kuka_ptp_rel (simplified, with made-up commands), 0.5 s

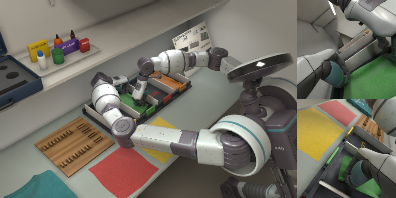R joints 120 25 -87 86 95 -75 -32, 764 25 36, 1 -32 -95, -3 95 -32, 0, tips 14 52 151, 26 61 154, 5 65 156. L joints 110 24 -72 54 124 -65 -74, 935 23 38, 6 -34 -94, -3 94 -34, 0, tips 22 -51 153, 31 -66 155, 6 -61 154. Torso joints 310. Base. Camera -143 965 1131, 53 -57 -63, -72 -69 2

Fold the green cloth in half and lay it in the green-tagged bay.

R: PTP_REL {A1 -0.29, A2 0.10, A3 -0.08, A4 0.11, A5 -0.23, A6 0.21, A7 -0.02}
R: SET_thumb({thumb_x -1.7, thumb_y -18.3, thumb_z 6.7})
R: SET_index({index_x 1.0, index_y 15.8, index_z 5.2})
R: SET_middle({middle_x -0.3, middle_y 12.3, middle_z 3.9})
L: PTP_REL {A1 -0.16, A2 -0.41, A3 0.24, A4 -0.94, A5 0.31, A6 -0.44, A7 -0.41}
L: SET_thumb({thumb_x -1.3, thumb_y 18.3, thumb_z 6.6})
L: SET_index({index_x 0.1, index_y -13.7, index_z 4.4})
L: SET_middle({middle_x -0.3, middle_y -11.4, middle_z 2.4})
